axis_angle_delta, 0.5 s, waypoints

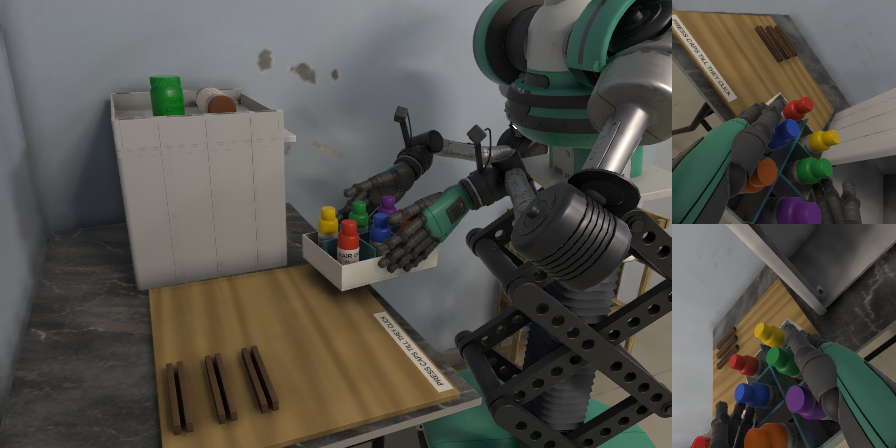R 364 5 822, 4 96 -27, 89 -16 -42, 28, tips 55 104 75, 27 141 100, 4 152 103, -18 144 99, -40 121 87. L 359 21 820, 76 -58 -28, -45 -79 42, 31, tips 56 -104 75, 27 -143 96, 5 -156 99, -17 -147 95, -40 -126 82. Base. Camera 528 879 1146, -8 -93 -37, -100 8 1

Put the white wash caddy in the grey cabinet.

right position: 1.1 -7.8 0.1; rotation: 0.96 0.24 -0.16 2.9; gripper: 1.3; thumb: 0.0 0.0 0.0; index: 0.0 0.3 -0.4; middle: 0.2 -1.1 1.0; ring: 0.2 -0.8 0.8; little: 0.1 -0.7 0.7
left position: 2.0 -9.8 0.4; rotation: -0.43 -0.26 -0.86 5.7; gripper: 1.6; thumb: 0.0 0.0 0.0; index: 0.0 0.1 0.1; middle: 0.2 1.2 1.2; ring: 0.1 0.9 1.0; little: 0.1 0.4 0.3
base: 0.0 0.0 0.0
